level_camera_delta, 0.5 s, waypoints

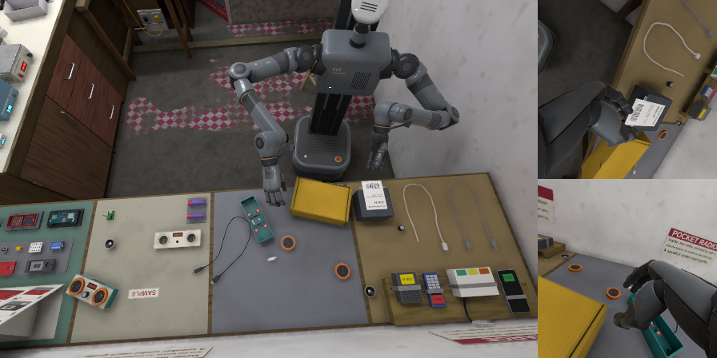R 24 946 301, 33 88 -34, -21 -28 -94, 51, tips 17 13 123, 27 81 125, 6 81 124, -16 81 121. L 413 960 428, -33 12 -93, -28 -96 -2, 26, tips 17 -25 124, 25 -68 125, 6 -68 125, -14 -68 121. Base. Camera 1097, -3 93 37, 100 3 0

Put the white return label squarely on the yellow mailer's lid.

R500500500500500500499t500500500i500500500m500500500r500501500 L497546494506480532499t500500500i500500500m500500500r500499500 B500500500
